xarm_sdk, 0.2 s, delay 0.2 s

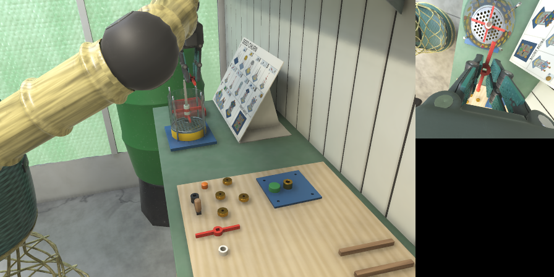R 706 49 254, 0 -1 -100, 99 -10 0, 17. Base. Camera 445 -900 555, 26 84 -47, 94 -33 -6
arm.set_servo_cartesian([705.9, 48.9, 254.2, -179.8, 0.3, 84.0])
arm.set_gripper_position(132)
base.move(0.0, 0.0, 0.0)

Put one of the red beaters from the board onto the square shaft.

arm.set_servo_cartesian([700.2, 127.7, 248.4, -180.1, -0.1, 84.5])
arm.set_gripper_position(0)
